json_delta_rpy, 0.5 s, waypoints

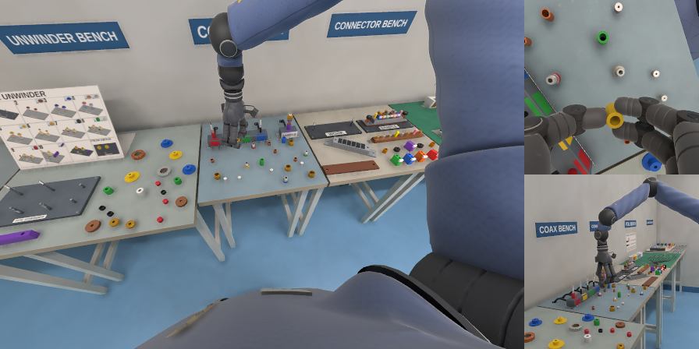R 697 -21 105, -8 4 -100, -85 52 9, 5, tips 0 -16 158, 15 12 160, -15 12 160. Base. Camera 132 -18 567, 63 -12 -77, -18 -98 0

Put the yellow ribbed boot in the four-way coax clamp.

{"arm": {"position": {"x": 103.1, "y": 32.6, "z": 39.3}, "rotation": {"roll": 0.6, "pitch": 0.0, "yaw": 1.1}, "grip": 0.00, "thumb": {"thumb_x": 0.0, "thumb_y": 11.0, "thumb_z": -6.0}, "index": {"index_x": 0.0, "index_y": -10.9, "index_z": -6.1}, "middle": {"middle_x": 0.0, "middle_y": -9.0, "middle_z": -5.0}}}
